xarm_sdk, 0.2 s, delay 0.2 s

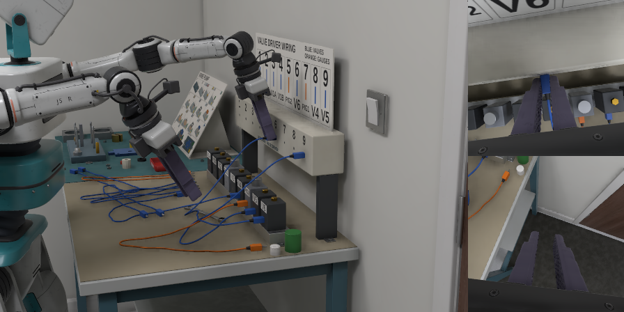R 510 -372 222, 44 25 -86, 49 -87 0, 23. L 680 165 217, 31 10 -95, 30 -95 -1, 13. Base. Camera 635 -1699 626, -3 97 -24, 100 2 -2
right.set_servo_cartesian([509.7, -372.4, 221.8, 179.9, -30.4, 29.3])
right.set_gripper_position(152)
left.set_servo_cartesian([680.0, 165.0, 217.5, -179.6, -18.8, 17.3])
left.set_gripper_position(86)
base.move(0.0, 0.0, 0.0)

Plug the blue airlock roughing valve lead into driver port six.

right.set_servo_cartesian([512.0, -372.2, 220.6, 179.9, -30.2, 29.3])
left.set_servo_cartesian([678.5, 165.1, 215.2, -180.1, -20.3, 17.5])
left.set_gripper_position(185)
base.move(0.5, 0.0, 0.0)
